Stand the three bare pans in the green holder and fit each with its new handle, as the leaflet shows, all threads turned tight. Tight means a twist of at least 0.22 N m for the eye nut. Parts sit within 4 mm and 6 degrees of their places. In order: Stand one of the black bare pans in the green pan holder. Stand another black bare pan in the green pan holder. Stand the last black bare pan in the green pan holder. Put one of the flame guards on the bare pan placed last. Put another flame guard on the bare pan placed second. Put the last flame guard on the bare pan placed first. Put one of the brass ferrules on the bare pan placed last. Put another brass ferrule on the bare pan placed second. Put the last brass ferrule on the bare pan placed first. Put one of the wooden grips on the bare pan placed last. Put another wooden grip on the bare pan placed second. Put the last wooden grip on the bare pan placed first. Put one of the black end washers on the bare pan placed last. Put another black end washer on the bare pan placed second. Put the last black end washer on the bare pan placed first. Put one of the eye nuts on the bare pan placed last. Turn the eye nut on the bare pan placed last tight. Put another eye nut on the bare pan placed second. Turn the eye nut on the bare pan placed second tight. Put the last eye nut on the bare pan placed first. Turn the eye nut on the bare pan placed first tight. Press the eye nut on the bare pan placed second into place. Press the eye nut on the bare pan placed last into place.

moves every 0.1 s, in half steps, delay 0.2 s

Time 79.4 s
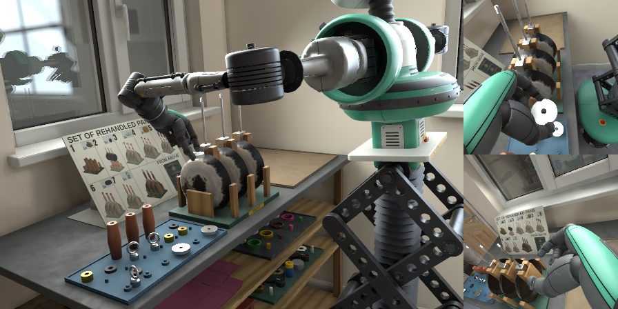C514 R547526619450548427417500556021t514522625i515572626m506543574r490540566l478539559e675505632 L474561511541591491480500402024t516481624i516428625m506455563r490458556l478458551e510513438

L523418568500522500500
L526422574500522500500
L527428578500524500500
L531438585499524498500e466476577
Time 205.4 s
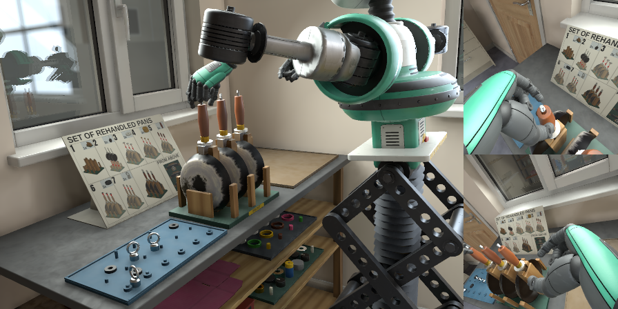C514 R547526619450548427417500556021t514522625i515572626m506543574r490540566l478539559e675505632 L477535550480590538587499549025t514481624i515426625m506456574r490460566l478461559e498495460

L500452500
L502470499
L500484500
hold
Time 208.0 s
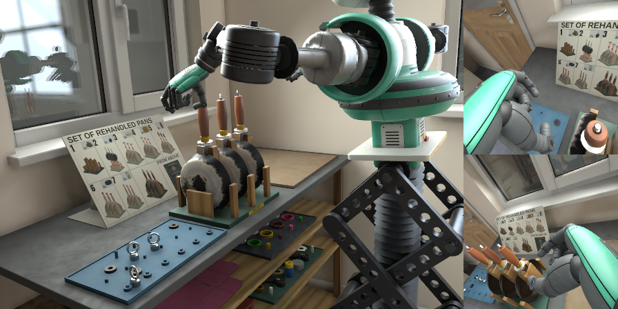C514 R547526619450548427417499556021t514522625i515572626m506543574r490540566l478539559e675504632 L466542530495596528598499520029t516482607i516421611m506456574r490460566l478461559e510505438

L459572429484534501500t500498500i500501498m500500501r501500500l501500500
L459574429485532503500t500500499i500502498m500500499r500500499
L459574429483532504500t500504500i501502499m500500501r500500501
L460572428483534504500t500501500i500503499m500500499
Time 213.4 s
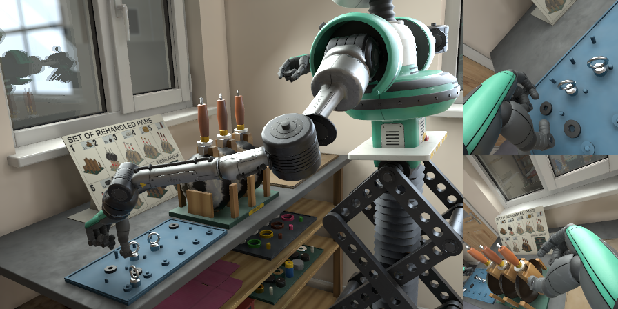C514 R547526619450548427417499556021t514522625i515572626m506543574r490540566l478539559e675504632 L429610468500600500571501429022t516479606i517427608m506456574r490460566l479461560e525546436

L482546505
L492534503498500501500
L497520499
L500512500
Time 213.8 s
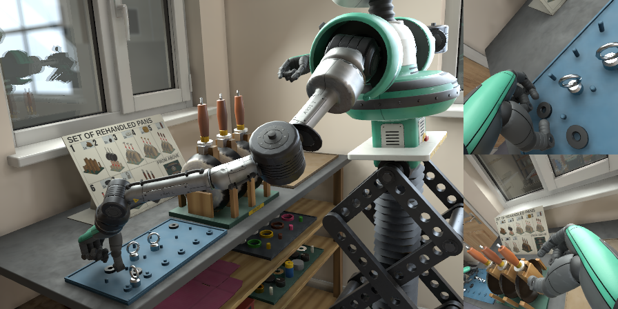C514 R547526619450548427417500556021t514522625i515572626m506543574r490540566l478539559e675504632 L424619470500600500571500429022t516479606i517427608m506456574r490460566l479461560e520550445

hold
hold
Lt500497500i500502501
Lt501492500i501508501
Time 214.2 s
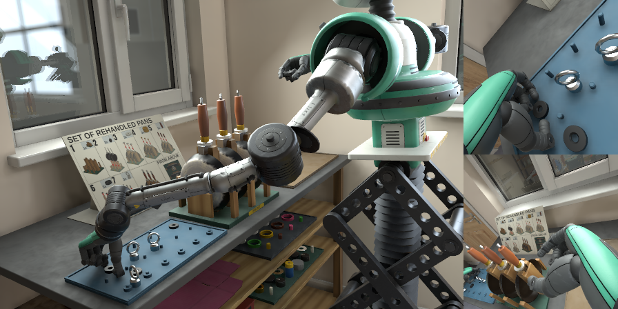C514 R547526619450548427417499556021t514522625i515572626m506543574r490540566l478539559e675504632 L423622470499600499571501429022t516479606i517428607m506456574r490460566l479461560e519551446

Lt501488500i501511501
Li502512500
Lt500498500i500501500
Lt500503498i500502498m500500499r500500499l500500499
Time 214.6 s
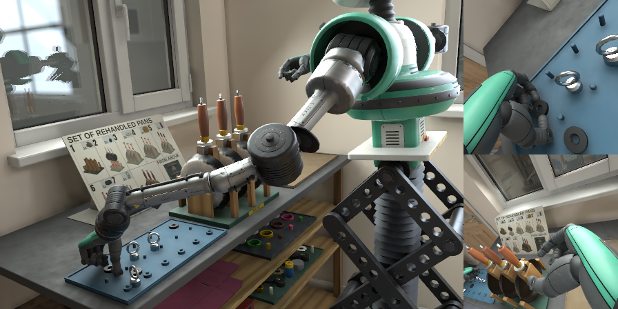C514 R547526619450547427417500556021t514522625i515572626m506543574r490540566l478539559e675504632 L423622470498600500571501429012t517472607i517433608m506456574r490460566l479461560e519551446

Lt500500497i501505497m500500497r500500497l500500497
Ll501500497
Lt501496499i501505499m500500497r500500497
Lm500500497r500500497l501499497
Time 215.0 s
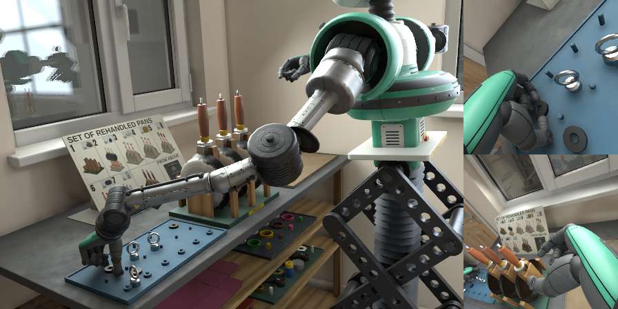C514 R547526619450548427417500556021t514522625i515572626m506543574r490540566l478539559e675504632 L423622470499600499571500429013t517474605i518434606m506456572r490460564l478461558e519551446

Lt500496499i500506499m500500497
Lm500500497r500500497l500500498
Li501506499m500500497r500500497l500500498
L502502499
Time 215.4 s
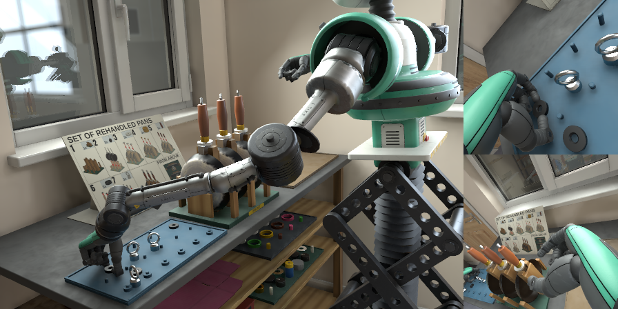C514 R547526619450548427417499556021t514522625i515572626m506543574r490540566l478539559e675504632 L423622470499600499571500429013t517473606i517434607m506456568r490460561l479460555e519551446

L503490501m500500497r500499497l500499498
L505470504
L511442517
L521420532t501496498m500499498r499499499l500499499
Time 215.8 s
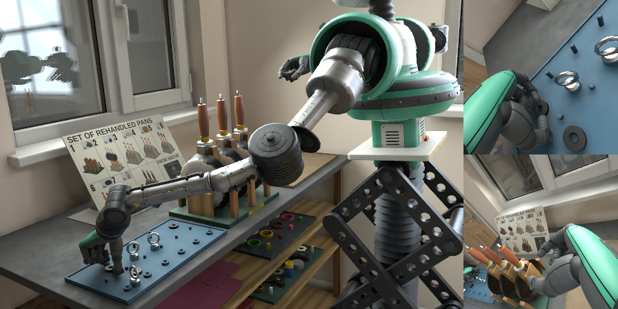C514 R547526619450548427417500556021t514522625i515572626m506543574r490540566l478539559e675504632 L424621470499600499571500429013t517473606i518434608m506456565r490459557l479459552e519551446

L532414549
L539416560
L543418565r500498499
L541416566
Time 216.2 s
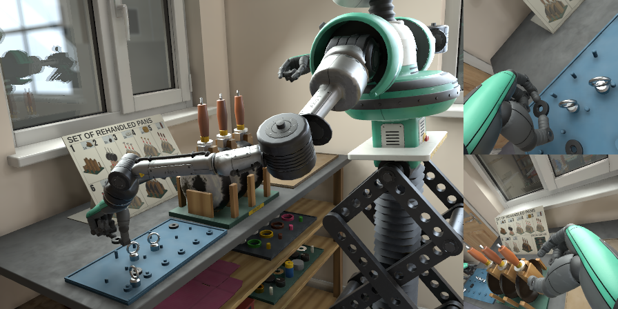C514 R547526619450548427417499556021t514522625i515572626m506543574r490540566l478539559e675504632 L429605477498600499571500429013t518473606i518434608m506455563r490458556l478458551e523545437

L540416565501502497500
L541418564
L541418564
L541418564
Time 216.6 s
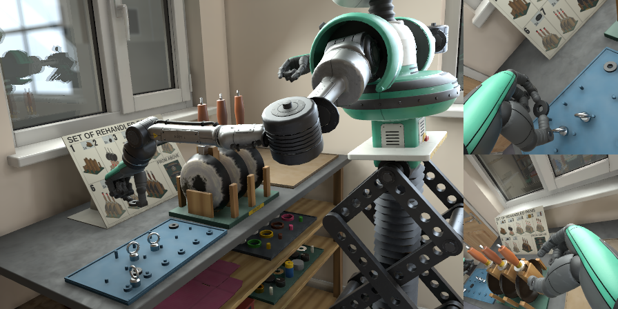C514 R547526619450548427417499556021t514522625i515572626m506543574r490540566l478539559e675504632 L437587491499600499570500429013t518473606i518434608m506455562r490457556l478458551e525537430

L541416564
L541416564
L540416565
L539420563
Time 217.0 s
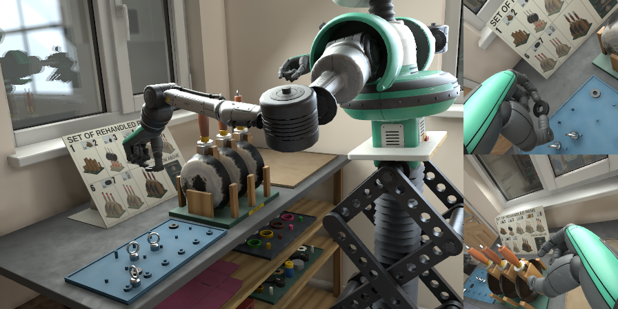C514 R547526619450548427417499556021t514522625i515572626m506543574r490540566l478539559e675504632 L446570504499600499570500429013t518473606i518434608m506455562r490457556l478458551e524531429

L533434550e479430501
L527450537e486462504
L523458532e484512515
L522452538
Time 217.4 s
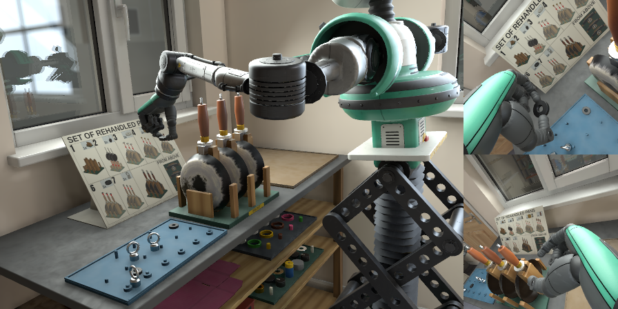C514 R547527619450548427417500556021t514522625i515572626m506543574r490540566l478539559e675504632 L454555516499600499570500429013t518473606i518434608m506455562r490457556l478458551e519518429

L532444553
L542436568
L548434578
L552442580
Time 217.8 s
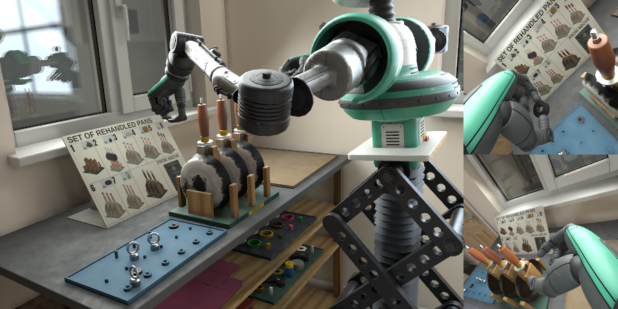C514 R547526619450548427417499556021t514522625i515572626m506543574r490540566l478539559e675504632 L461544525499600499570500429013t518473606i518434608m506455562r490457556l478458551e514524435

L555452584e449510586
L557462587e452502588
L559472591
L560482592
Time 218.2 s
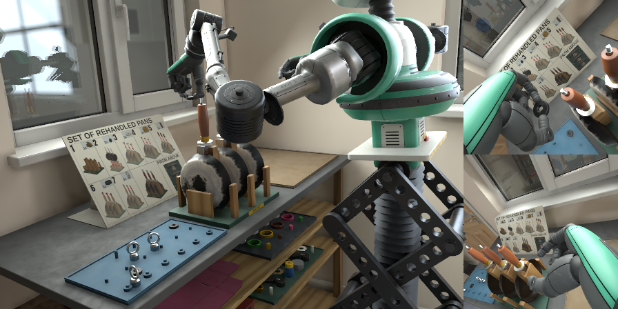C514 R547526619450548427417500556021t514522625i515572626m506543574r490540566l478539559e675504632 L472533542499600499570500429013t518473606i518434608m506455562r490457556l478458551e503531453

L558490593
L561496594e481488591
L561498594e483470580
L560498592e487466580
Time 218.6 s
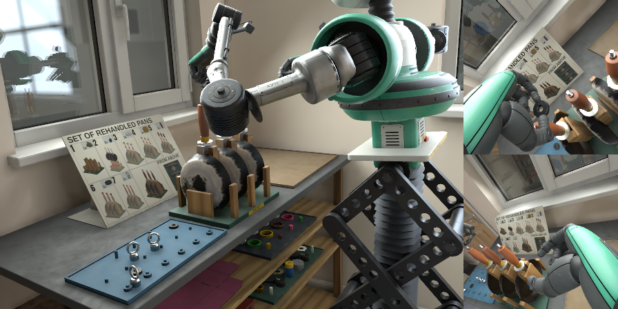C514 R547526619450548427417500556021t514522625i515572626m506543574r490540566l478539559e675505632 L485529562499600499570500429013t518473606i518434608m506455562r490457556l478458551e496531473

L558500589e494472583
L555502584e497468573
L544508567e502476558
L529512545
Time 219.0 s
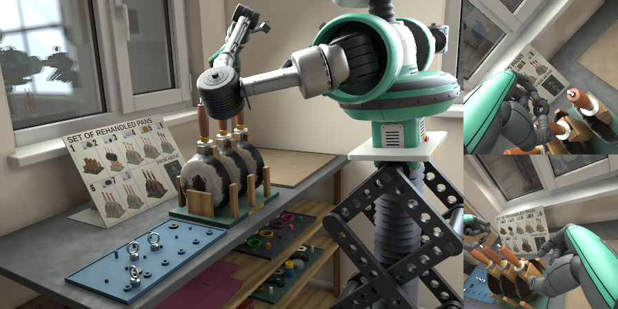C514 R547526619450548427417500556021t514522625i515572626m506543574r490540566l478539559e675504632 L498529581499600499570499429013t518473606i518434608m506455562r490457556l478458551e493525491

L515514523
L505510508
L501506502
hold
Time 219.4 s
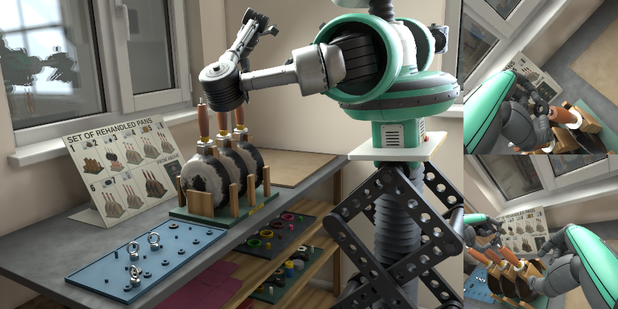C514 R547526619450548427417500556021t514522625i515572626m506543574r490540566l478539559e675505632 L503532589499600499570500428013t518473606i518434608m506455562r490457556l478458551e494522500

hold
hold
L499502498
L499504496501500497500
L499506496t499497498i501506497
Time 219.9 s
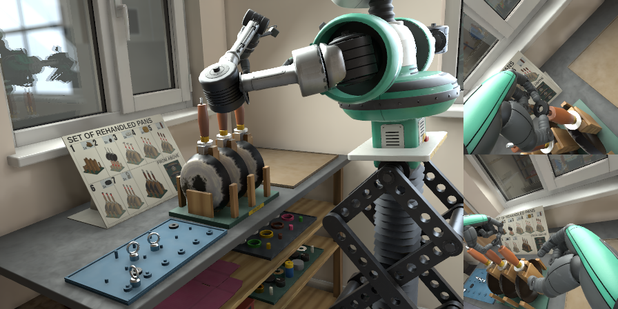C514 R547526619450548427417499556021t514522625i515572626m506543574r490540566l478539559e675505632 L503532590500600499570500428013t518473606i518434608m506455562r490457556l478458551e494523500

L499506498501500494500
L499508498
L499510498
L500508500
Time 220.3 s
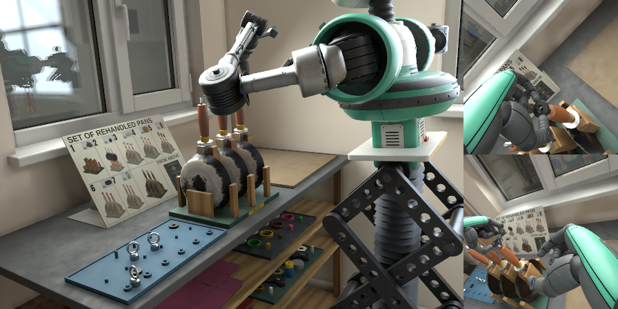C514 R547526619450548427417499556021t514522625i515572626m506543574r490540566l478539559e675505632 L503534589502600500570498428013t518473606i518434608m506455562r490457556l478458551e494524499

L500506500
L500504500
hold
hold
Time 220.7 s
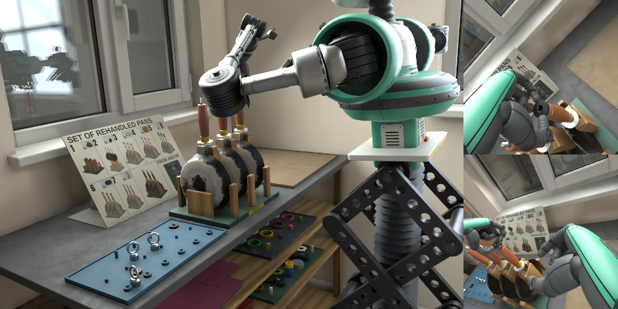C514 R547526619450548427417499556021t514522625i515572626m506543574r490540566l478539559e675505632 L503535589503600500570498428013t518473606i518434608m506455562r490457556l478458551e494525499

L500502500
L500508500
L502512499
L502514499
L500512500
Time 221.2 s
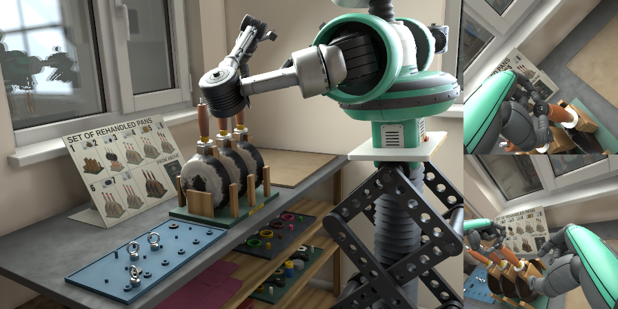C514 R547526619450548427417499556021t514522625i515572626m506543574r490540566l478539559e675505632 L503536589503600500570498428013t518473606i518434608m506455562r490457556l478458551e494526498

L500508500t500498499i501505498
Lt500499500i500502500
Lt500501500i500499500
Lt500502500
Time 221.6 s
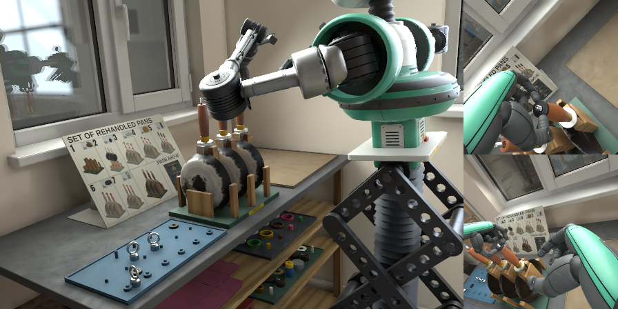C514 R547526619450548427417500556021t514522625i515572626m506543574r490540566l478539559e675505632 L503539589503600500570498428013t518473606i518434608m506455562r490457556l478458551e494527498

Lt500502500i500498500
Lt500503500i500498500
Lt499505500i499495500m500500502r500501501l500501501
Lt499504500m500501506r500501502l500500503
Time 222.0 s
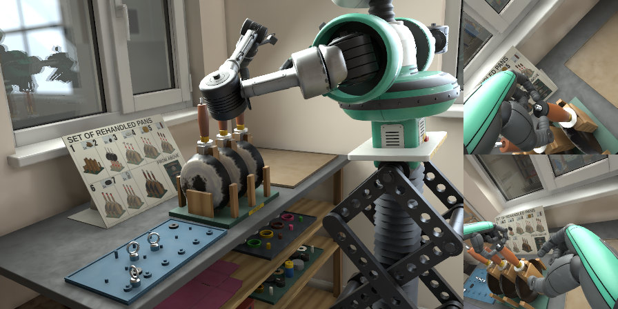C514 R547526619450548427417499556021t514522625i515572626m506543574r490540566l478539559e675505632 L503539589503600500570498428016t517475607i518433608m506455562r490457556l478458551e494527498

Lm500502507r500502506l500501503
L500500500m500501507r500501504l501502506
Lm500500506r500501506
Lr500501505l500500503
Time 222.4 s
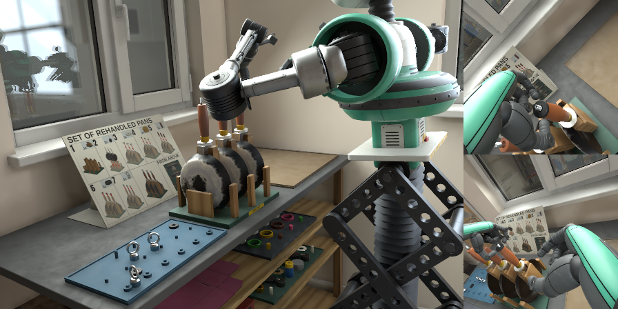C514 R547526619450548427417499556021t514522625i515572626m506543574r490540566l478539559e675505632 L503539589503600500570498428022t517479607i517428608m506457568r490458559l478459553e494527498

Lr500501503l500500502
Lr500500502
Lr500500501
L500498500
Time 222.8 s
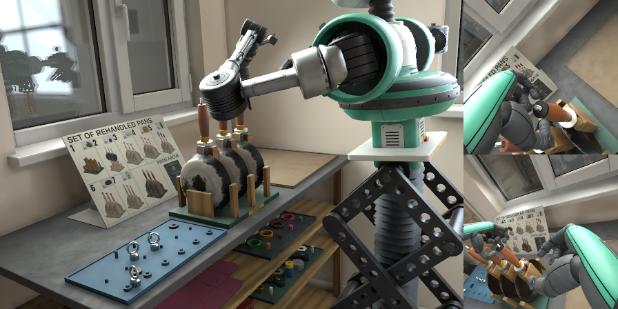C514 R547526619450548427417499556021t514522625i515572626m506543574r490540566l478539559e675505632 L503539589503600500570498428022t517479607i517428608m506457574r490460565l478461559e494527498

L498486497
L493474490
L479468468500502500500
L465470446500504500500
L451480425500508500500
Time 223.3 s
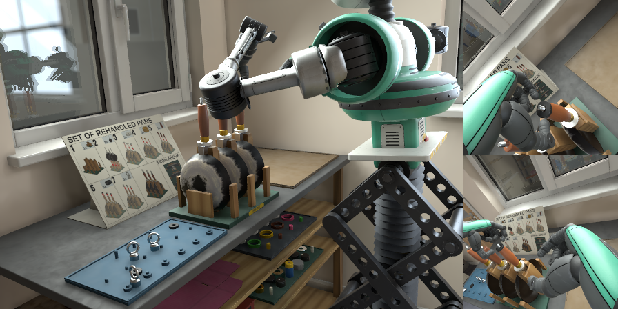C514 R547526619450548427417500556021t514522625i515572626m506543574r490540566l478539559e675505632 L502536588503600500570498428022t517479607i517428608m506457574r490460566l478461559e494526497

L443492413500510500500e501500399
L440500408500510500500
L440502408498510501500
L438506409498510501500
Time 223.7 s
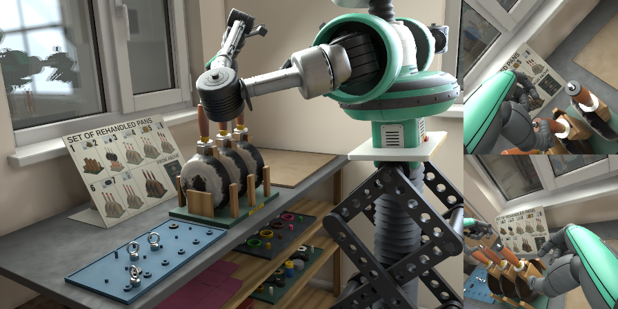C514 R547526619450547427417500556021t514522625i515572626m506543574r490540566l478539559e675504632 L493532574502600500566499425022t517479607i517428608m506457574r490460566l478461559e493525482

L439512411500510500500
L442526414500510500500
L445538416501508502500
L451556425501508502500
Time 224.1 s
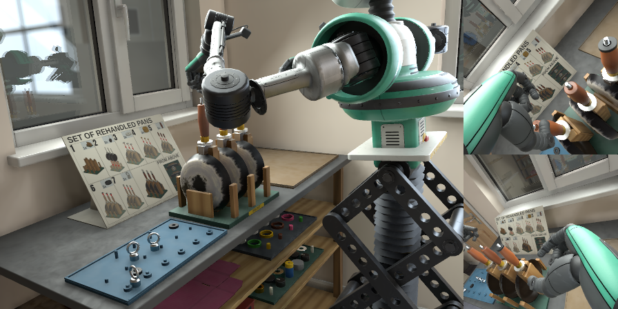C514 R547526619450547427417500556021t514522625i515572626m506543574r490540566l478539559e675504632 L480534555502600500560499420022t517479607i517428608m506457574r490460566l478461559e498525460

L457570435500510500500
L463584447498510501500
L470592457499510503500
L477600465501510502500
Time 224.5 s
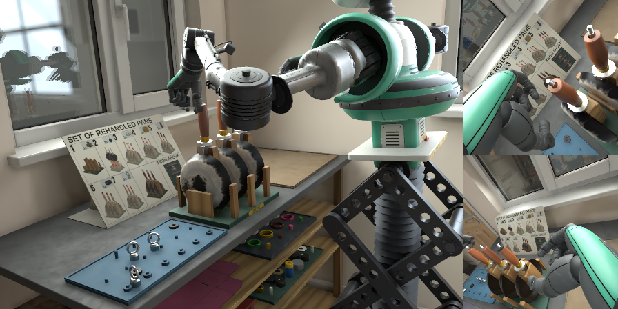C514 R547526619450548427417499556021t514522625i515572626m506543574r490540566l478539559e675504632 L469545540501600500555499416022t517479607i517428608m506457574r490460566l478461559e507523443

L482602469500508500500
L484606472500508500500
L484606475501510502500
L485606477501510502500
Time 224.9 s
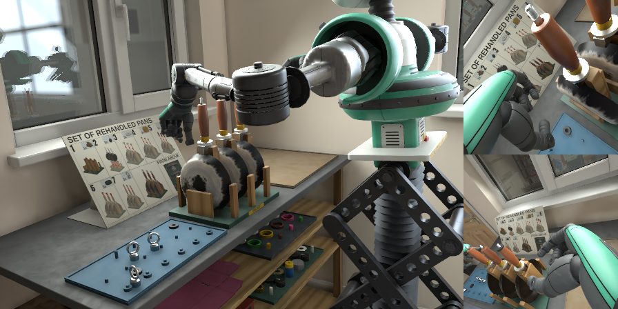C514 R547526619450548427417499556021t514522625i515572626m506543574r490540566l478539559e675504632 L463566532500600500549499413022t517479607i517428608m506457574r490460566l478461559e513521435

L485604477501510502500
L485604477499508503500e498522508
L485600477499508503500
L489582483
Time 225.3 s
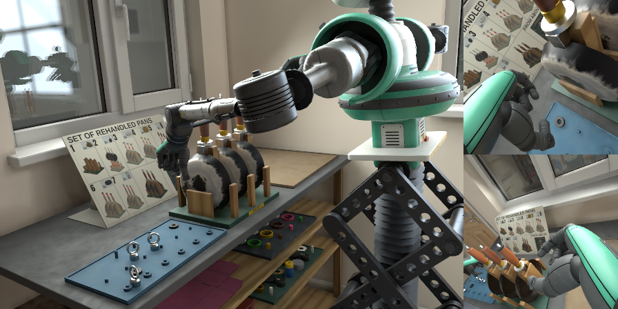C514 R547526619450548427417499556021t514522625i515572626m506543574r490540566l478539559e675504632 L460588527500600500542500409022t517479607i517428608m506457574r490460566l478461559e514525435

L494568487500504500500
L497540495
L499520498
L500506500
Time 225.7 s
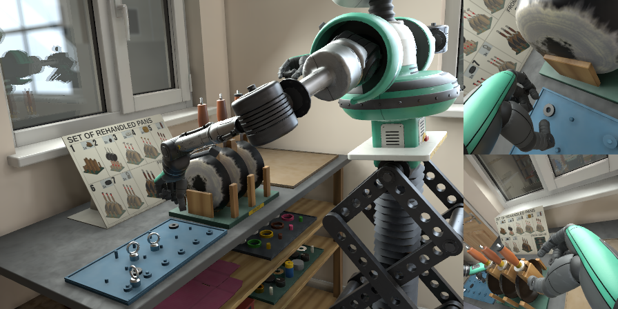C514 R547526619450548427417500556021t514522625i515572626m506543574r490540566l478539559e675504632 L457606523499600500538500408022t517479607i517428608m506457574r490460566l478461559e514530437

hold
hold
hold
hold
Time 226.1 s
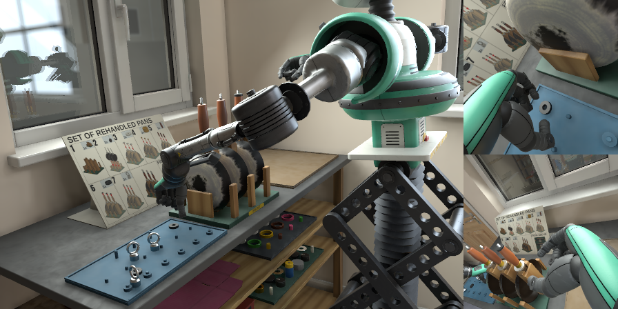C514 R547526619450548427417499556021t514522625i515572626m506543574r490540566l478539559e675504632 L457609523499600500538500407022t517479607i517428608m506457574r490460566l478461559e514532438

L492510505
L484522513
L478538517
L476548518
L483546514
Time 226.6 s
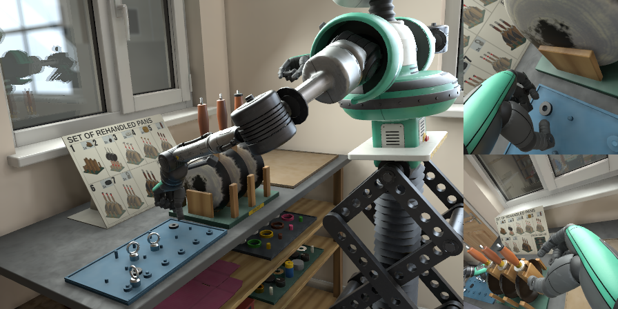C514 R547526619450548427417499556021t514522625i515572626m506543574r490540566l478539559e675504632 L455612524499600500538500407022t517479607i517428608m506457574r490460566l478461559e513534440

L492534505
L498520501
L500512500
hold
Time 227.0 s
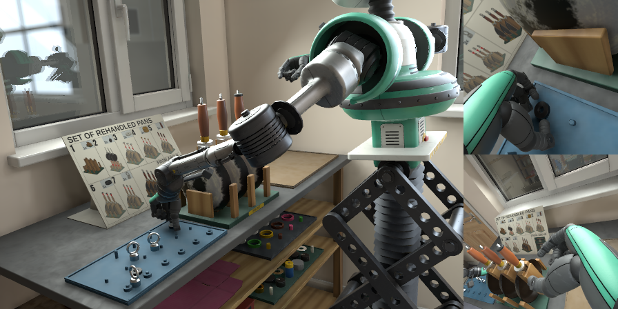C514 R547526619450548427417500556021t514522625i515572626m506543574r490540566l478539559e675504632 L452621527499600500538500407022t517479607i517428608m506457574r490460566l478461559e512541446

L502504499
Lt500497500i500502501
Lt501491500i501508501
Lt501488500i501511501
Lt501490500i502512500
